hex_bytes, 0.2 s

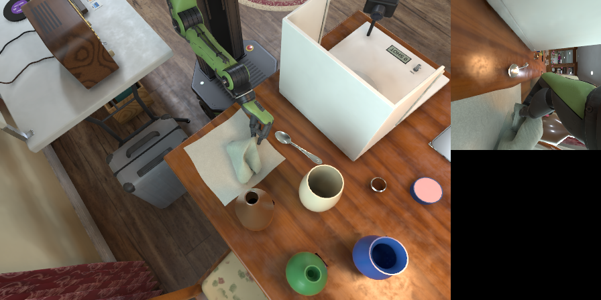R -20 932 397, -24 69 -69, 94 -2 -34, 0, tips 15 37 126, 17 52 126, 6 45 63, -10 43 56. Camera 983, -13 92 37, 99 14 0

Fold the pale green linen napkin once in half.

7B580F77E8BD95D8F8FFF800800800800800800800800800800800800
